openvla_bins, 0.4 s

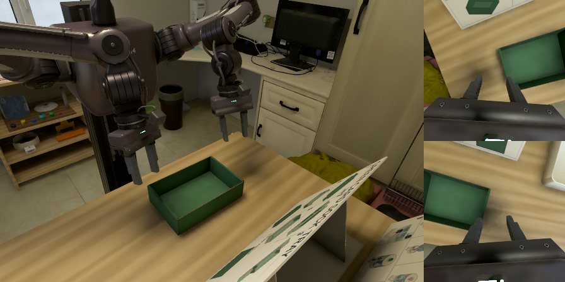R -157 77 636, 15 92 36, -50 39 -78, 49. L 69 -18 789, 14 92 36, -95 23 -21, 50. Base. Camera 1395, 3 -83 -56

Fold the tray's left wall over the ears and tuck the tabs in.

done
